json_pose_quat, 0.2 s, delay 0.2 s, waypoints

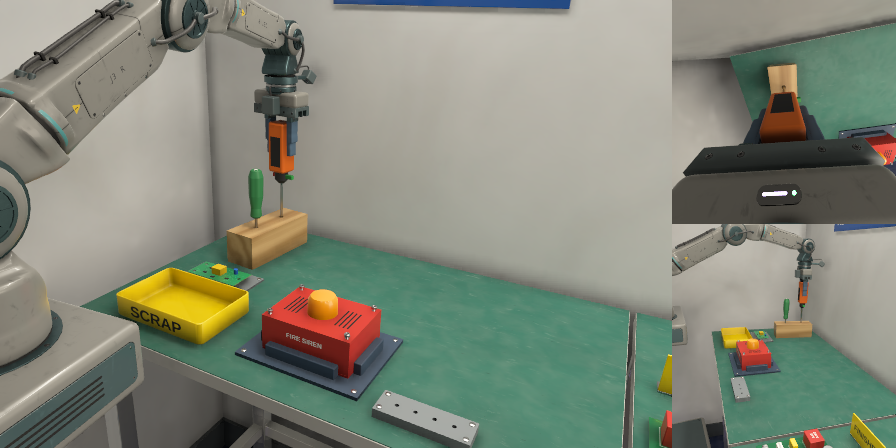R 741 -23 227, 1 0 -100, -19 -98 0, 42. Base. Camera -272 -551 486, 87 34 -35, 38 -93 4
{"arm": {"position": [0.741, -0.023, 0.227], "rotation": [0.000, 0.995, -0.098, 0.005], "gripper": 0.042}, "base": [0.000, 0.000, 0.000]}

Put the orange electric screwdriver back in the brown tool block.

{"arm": {"position": [0.741, -0.023, 0.219], "rotation": [0.000, 0.996, -0.093, 0.005], "gripper": 0.032}}
